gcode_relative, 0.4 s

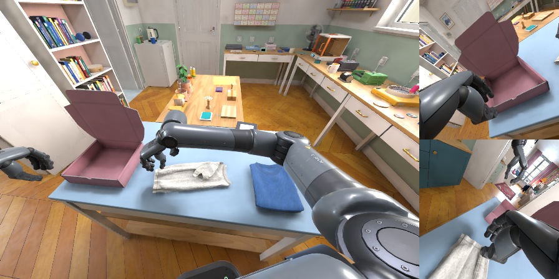R 510 103 115, 0 1 -100, 13 99 1, 21, tips 17 28 124, 25 65 124, 6 66 125, -14 66 121. L 517 442 194, 10 -3 -99, -98 19 -10, 21, tips 17 -28 124, 25 -65 124, 6 -65 125, -14 -66 121. Base. Head -14 43. Camera 131 -20 578, 71 -18 -68, -25 -97 0

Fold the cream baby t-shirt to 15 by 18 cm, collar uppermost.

T1 G91 G1 X-0.8 Y1.2 Z-6.4 A0.0 B0.0 C0.0 S28.5
T1 M100 (thumb) 0.2 -5.9 -0.1
T1 M100 (index) 0.9 5.6 0.1
T1 M100 (middle) 0.0 6.1 0.1
T1 M100 (ring) -0.8 5.6 -0.2
T2 G91 G1 X0.0 Y0.0 Z0.0 A0.0 B0.0 C0.0 S21.5
